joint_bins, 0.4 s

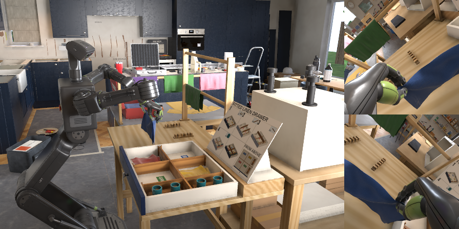R joints 108 33 -105 125 60 -81 99, 439 -77 184, 3 0 -100, 100 -3 3, 0, tips 15 41 123, 23 54 125, 6 56 125, -10 43 56, -22 42 51. L joints 107 50 -105 127 59 -71 79, 452 146 181, 2 -1 -100, -99 11 -2, 0, tips 16 -43 123, 24 -55 125, 6 -54 124, -10 -43 56, -22 -42 51. Torso joints 377. Base. Camera -106 -1676 717, 36 89 -28, 93 -38 0

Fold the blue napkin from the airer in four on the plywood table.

123 126 120 130 119 132 136 0 128 128 128 128 128 128 128 128 128 128 128 128 128 128 128 120 129 124 131 117 130 134 1 128 128 128 128 128 128 128 128 128 128 128 128 128 128 128 128 128 128 128
